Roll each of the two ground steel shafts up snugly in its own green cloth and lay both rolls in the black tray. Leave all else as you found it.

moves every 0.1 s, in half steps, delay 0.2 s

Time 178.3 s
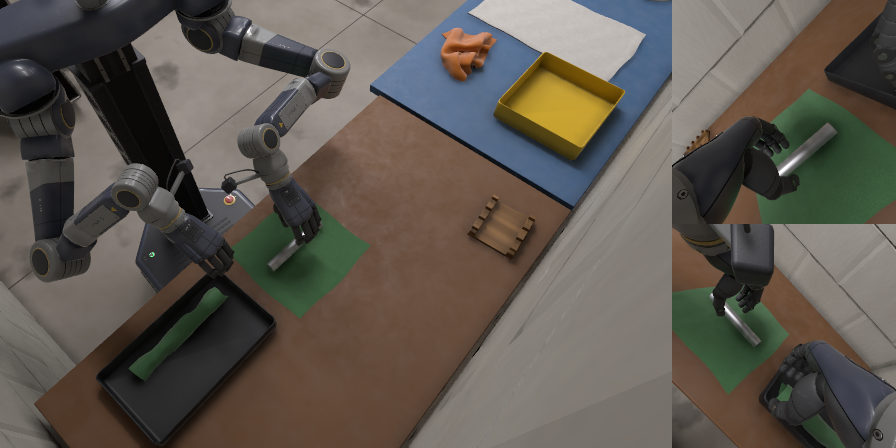C560 R434744371500600501589501454042t515518624i521575625m504575625r488575621l472577609e352741369 L475753393500600500437500578041t515482625i521426625m504425625r487424622l472423609e495715484

R526542538 L500516578500512500500e492516593
R520542528 L500528557500506500500
R513538518 L499532538
R508528512 L499530523
R504516507 L499520511
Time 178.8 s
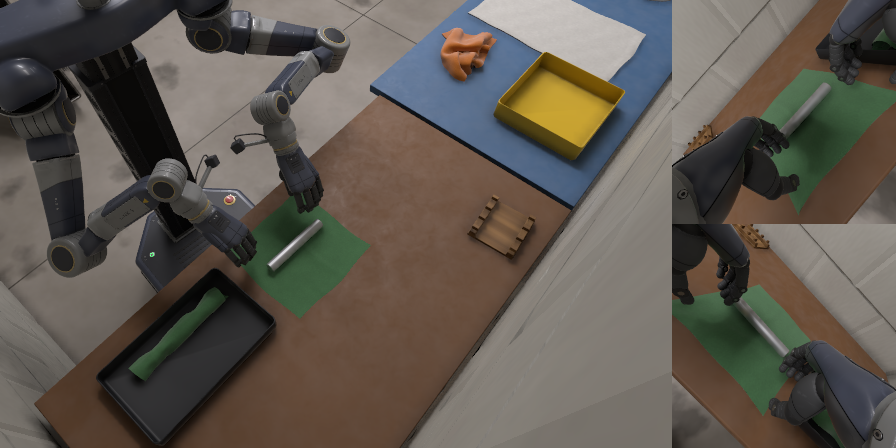C560 R444758383500600500589500454042t515518624i521575625m504575625r488575621l472577609e356748375 L476757417500600499447501585041t515482625i521426625m504425625r487424622l472423609e493721512

L498508504
hold
hold
hold
R499500501
R497502503 L497502500
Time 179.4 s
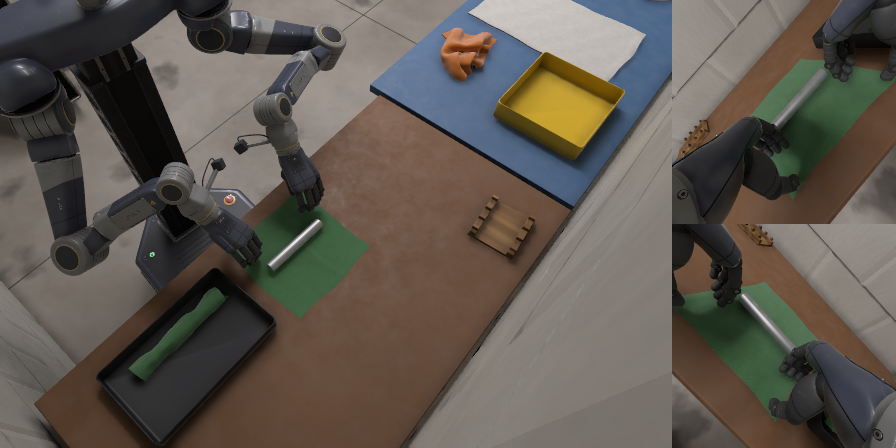C560 R445761385501600500589499454042t515518624i521575625m504575625r488575621l472577609e356749376 L476761419500600499447501585041t515482625i521426625m504425625r487424622l472423609e492723514

R496506501 L496506501
R496506501 L496508501500498500500
R497506500 L497508503
R499504501 L499508501
L499506501
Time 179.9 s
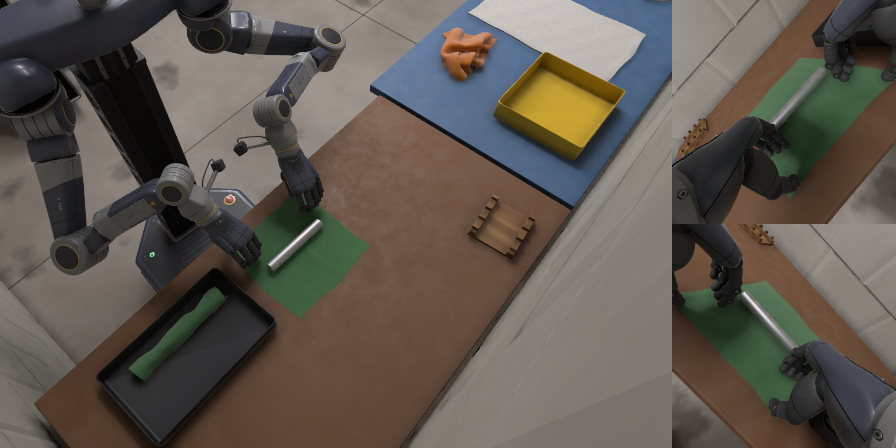C560 R444762385501600500589499454042t515518624i521575625m504575625r488575621l472577609e355750377 L475762419500600499447501585041t515482625i521426625m504425625r487424622l472423609e491724514

R499502501 L499506501
R499504501 Lt500499500
R499506501 L499506501
R500506500 Lt501499500
R500504500
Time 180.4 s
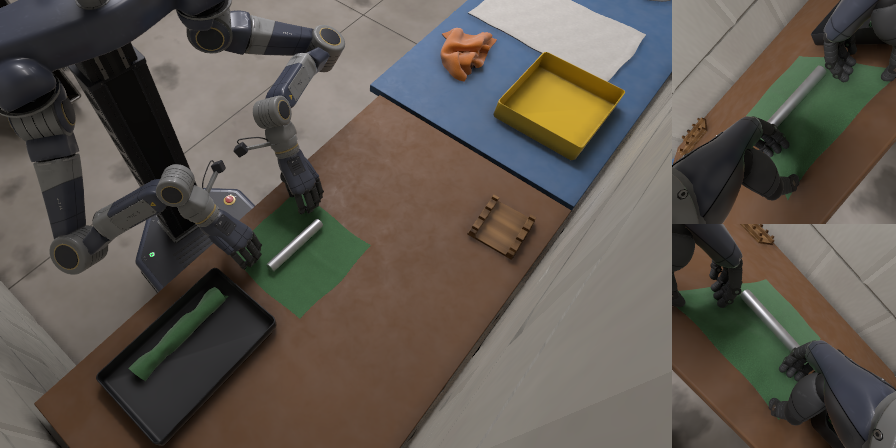C560 R444764385501600500589499454042t515518624i521575625m504575625r488575621l472577609e354750378 L475763419500600499447501584041t514482624i521426625m504425625r487424622l472423609e491724514

R499504501499498501500
hold
R497504500500500500500t500501501 Li499499500m501500500
hold
Rt500503500i500499500m500499500r500494500l500494500
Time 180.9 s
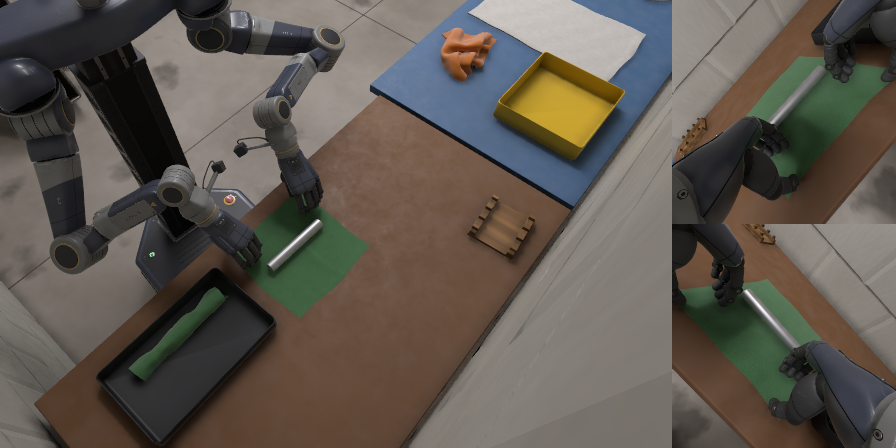C560 R444764385501600499589499455042t515518624i521575625m504575625r488575621l472577609e354750378 L475763419500600499447501585041t515481624i521426625m504425625r487424622l472423609e491724514

Rt500507499i500496500m500497500
Rt500499500i501500500m501500500r500502500l500501500
R501504499t500504500i500496500m500495500r500495500l500495500 L500506500t501495500i500505500m500505500r500506500l500504500
R504504499t500504500i500496500r500495500 L502504496
R504506499i500496500r500495500l500495500 L503504494i500505500m500505500r500506500l500505500
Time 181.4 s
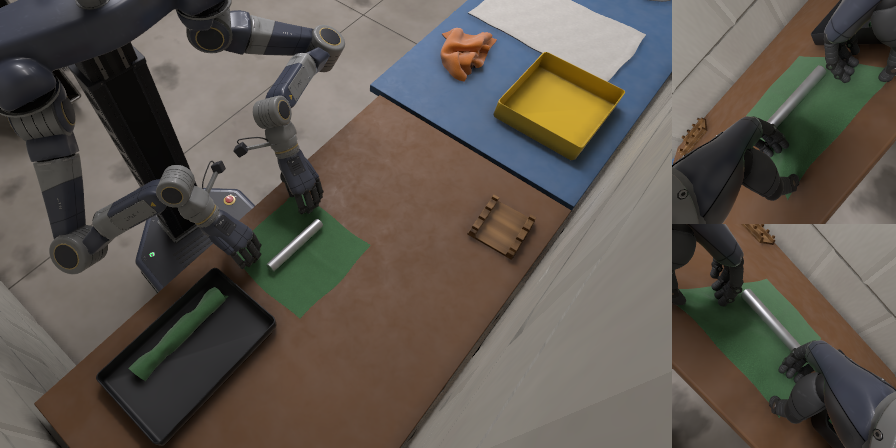C560 R444764385500600500589499455037t515521624i521573625m504572625r488572622l472573609e355750378 L475763419500600499447501585040t515481624i521426625m504426625r487426622l472424609e491724514

R503506497t500505500i500496500m500495500r500495500l500495500 L503506494t500495500i501505500m500505500r500506500l500505500
R504504496t500505500i500496500r500495500l500495500 L503506494i501505500m500505500r500506500l501505500
R507504496t500505500i500495500m500495500r500495500l500495500 L503504494t500495500i500505500m500505500r500506500l501505500
R506506497t500506500i500495500m500495500r500495500l500495500 L504506496t500495500i500505500m500505500r500506500l500505500
R504506496t500506500i500495500m500495500r500495500l500495500 L504506496t500494500i500505500m499505500r500506500l500505500
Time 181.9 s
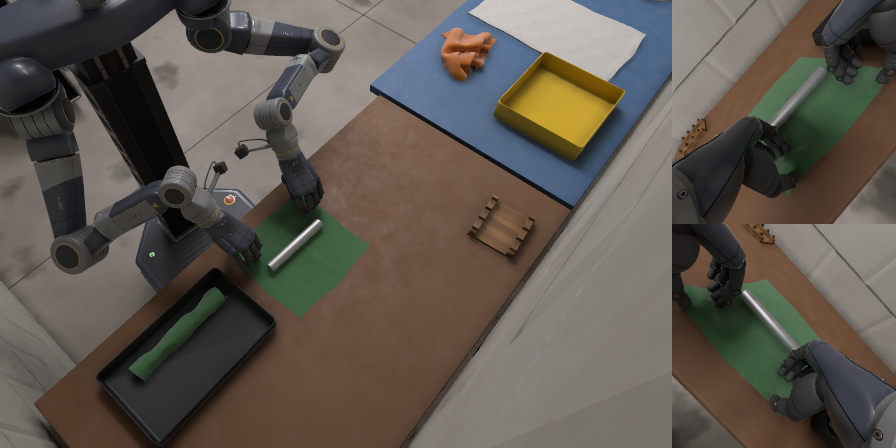C560 R446763384500600500589500455028t515524625i521567625m504565625r488563622l472564609e355750377 L476763418500600499447500584028t515477625i521433625m504434625r487435622l472431609e491724513

R504506496t500507500i500495500m500495500r500495500l500495500 L503506494t500494500i500506500m499505500r500506500l500505500
R507504496t500508499i500495500m500495500r500495500l500495500 L503504494t500494500i500506500m500505500r500506499l500506500
R507504496t500509499i500495500m500495500r500495500l501495500 L503506494t501494500i500506500m500505500r500506499l500506500
R506504497t501508499i500495500m500495500r500495500l501494500 L503506494t501494500i500507500m500505500r500506500l500506500
R503504497i500495500m500495500r500495500l500495500 L502506496t501493500i500507500m500505500r500505500l500506500
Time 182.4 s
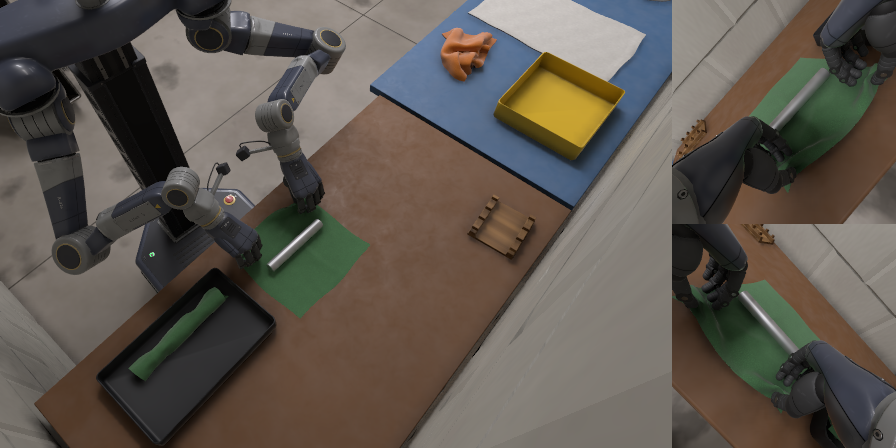C560 R447763383500600500589500455012t514531625i521558625m504556625r488554622l472556609e357749377 L477763416500600499446501584012t514470625i521442626m504443625r487446621l472441610e492724511

R504504496t500505500i500495500m500495500r500494500l500495500 L502506496t500493500i500507499m500505500r500505500l500506500
R504504496t500504500i500495500m500495500 L502506496t500493500i500508498m500505500r500504500l500506500
Rt500505500i500495499m500495500 Lt500493499m500506499
R501506499t500506500i500495499 L501506499t500491499m500505500
Rt500507500 Lt501492498m500502499
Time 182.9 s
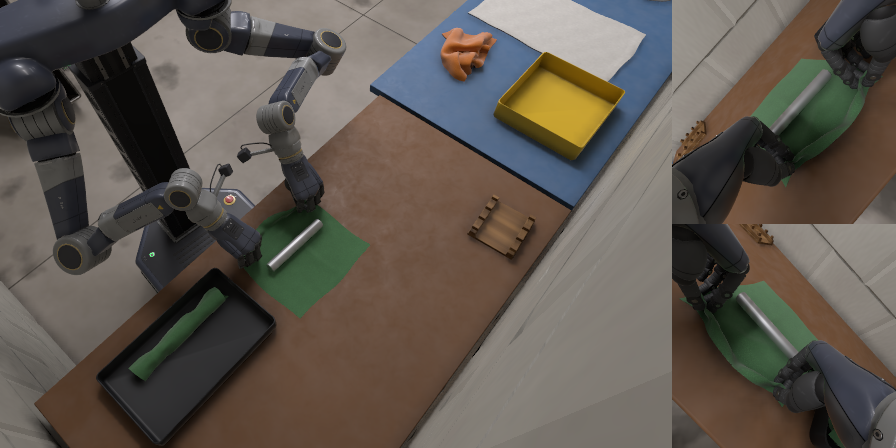C560 R449763383501600500589499455000t515536625i521551626m504549626r488547622l472549609e358749376 L478763415500600499447501585000t514463626i522450626m504450626r487453622l472450610e492724510

Rt500507498 Lt501486496i499506498m501503498
Rt501512496i499493498m501496498 Lt502482494i498509497m501505498
Rt502517494i499490496m501494497 Lt502481494m501505498
hold
Li499510496
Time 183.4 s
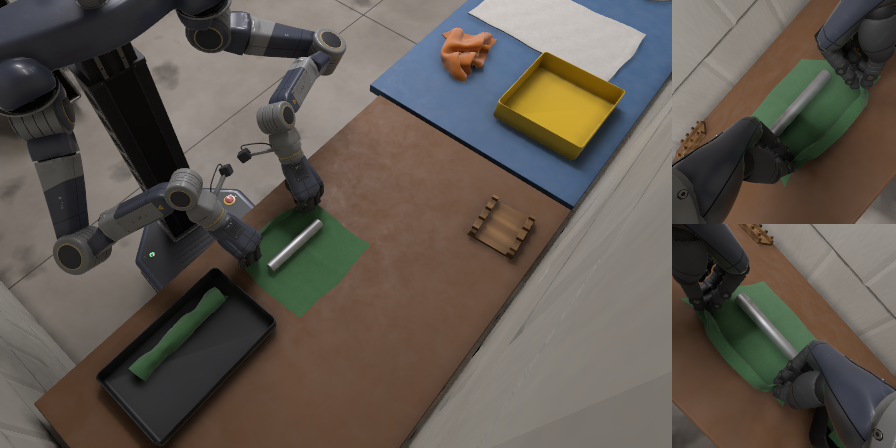C560 R449763383501600500589499455000t515537625i521549625m504548626r488547622l472549609e358748376 L478763415500600499447501585000t514462626i521450626m504451626r487453622l472451610e492724510

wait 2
R497504500i498493497 L500502500
R497498500 L500498500
R500492500 L500494500
R504480496 L501488499
R510470491 L503480497
R513468488i499492497 L506476495
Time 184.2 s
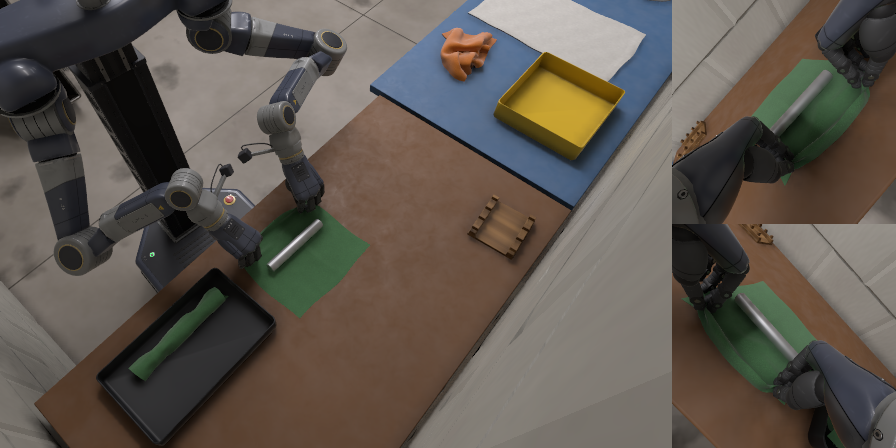C560 R449762382500600500589500455000t515537625i521548625m504548626r488547622l472549609e359747375 L478762414500600499447501584000t514462626i521449626m504450626r487453622l472451610e492724510

R514474485 L513476488
R509484489 L516478485
R503492494 L512484486
R500498500 L506490492
hold
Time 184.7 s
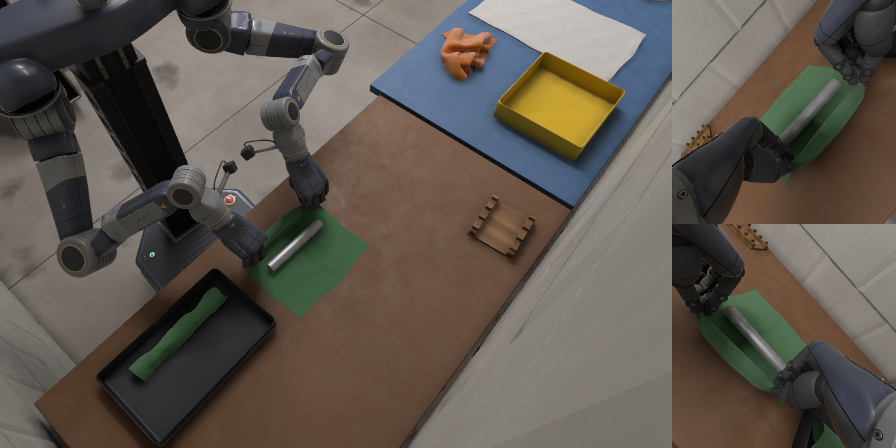C560 R453756379500600500589500455000t515537625i521549625m504548626r488547622l472549609e363743372 L482757411500600499446501584000t514462626i521449626m504450626r487453622l472451610e494720507

hold
hold
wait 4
L500500500
R504496496 L506496495
R512492489 L511492488
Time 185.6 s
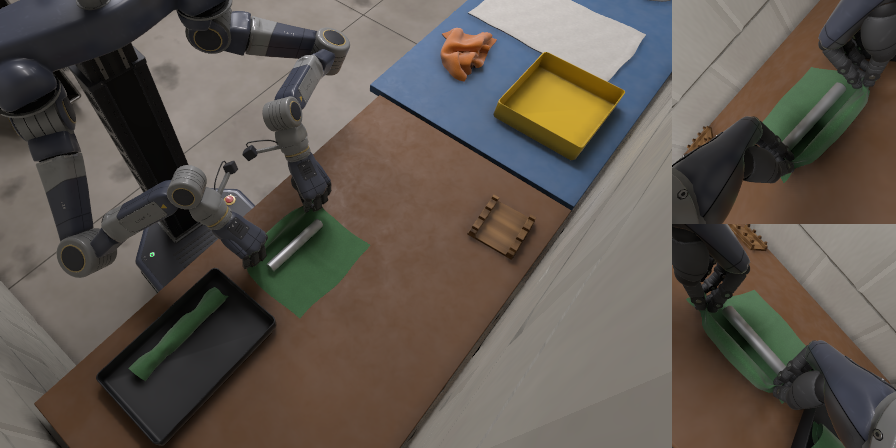C560 R453756379500600499589499455000t515537625i521549625m504548626r488547622l472549609e363743373 L483756411500600499446501584000t514462626i521449626m504450626r487453622l472451610e494720507

R521492481 L519492480e507484483
R527494473 L525496474
R527500473 L527502476
R525506477 L525506477
R519512480 L521510481
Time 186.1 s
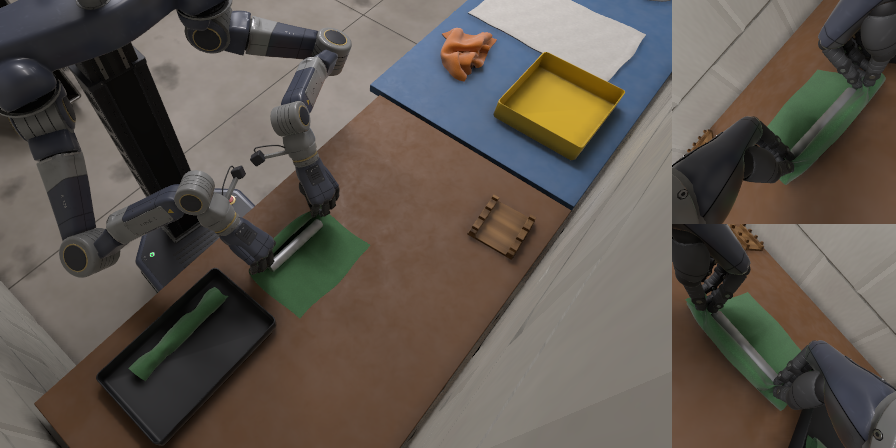C560 R458755374500600500589500455000t515537625i521549625m504548626r488547622l472549609e366740371 L488755406500600500447500584000t514462626i521449626m504450626r487453622l472451610e495718504

R516514482 L516514485
R513512488 L511512488
R507508493 L506508492
R502506496 L503506497
hold
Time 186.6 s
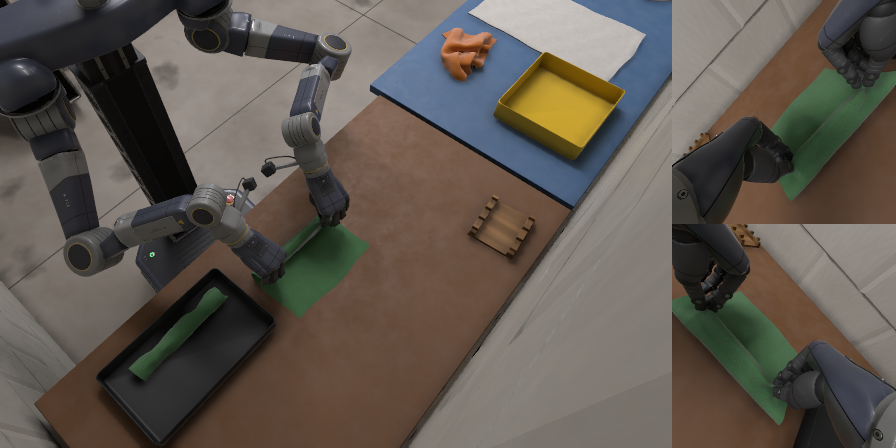C560 R464758369500600500589499455000t515537625i521549625m504548626r488547622l472549609e369739371 L493758401500600499447501584000t514462626i521449626m504450627r487453622l472451610e495719500

hold
hold
Ri499492497m501495498 Lt502483494i499510496
Rt501510496i499498499m500501499r500505500l499505500 L497502500t502489496i500504498m500500498r500495500l499496500
R500500500t501499498i500509500m500511500r500510500l499510501 Lt501502498i500491501m500491499r500490500l499490500
Rt500491499i500514500m500516499r499518500l499517501 L497502500t501510499i499486500m500486499r499482500l500484500
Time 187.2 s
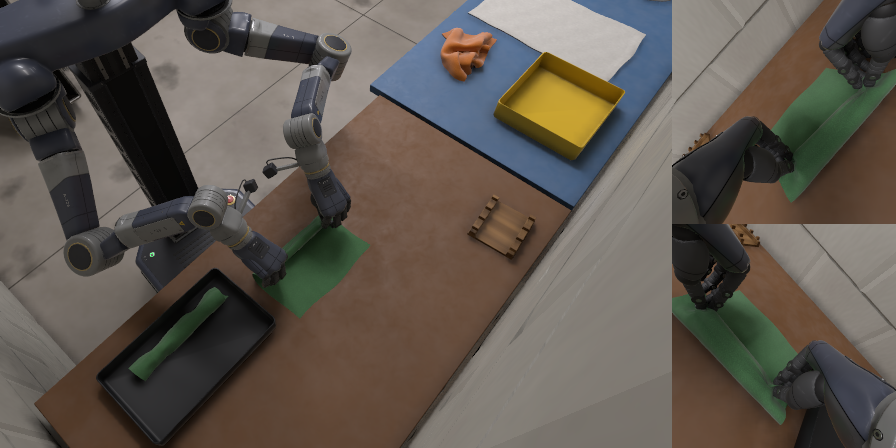C560 R464758368500600499589499455000t515537625i521549625m504548626r488547622l472549609e369739371 L494758401500600499447501584000t514461626i521449626m504450627r487453622l472450610e495719500

Rt500488500i500516500m500512499r500515500l501516500 Lt501513500i499485501m500486500r500488500
Rt500491501i500511500m500509500r500509500l501510499 Lt501513500i500492499r501491500
Rt500497500 Lt501509500m500497500r501496500l501495500
Ri500501500r500501500 Lt501506500
L499500501
